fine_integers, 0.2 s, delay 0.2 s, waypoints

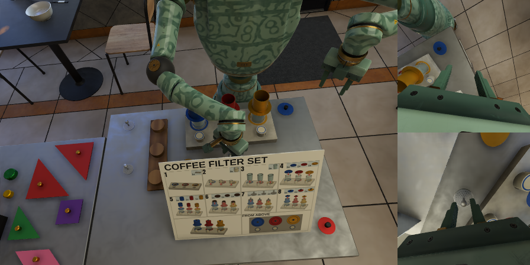R 526 -61 49, -1 -1 -100, -68 -73 1, 30. L 360 265 204, -1 0 -100, 54 84 -1, 54. Base. Camera 912 -77 838, -51 -11 -85, -6 99 -9
52598,-6063,4896,29177,-11441,-53,2951,35964,26520,20369,-8815,-30063,62,5436,0,0,0

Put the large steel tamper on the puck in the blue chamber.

52582,-6074,4115,29196,-11454,-20,1951,35982,26456,20379,-8815,-30065,61,5436,0,10,-1
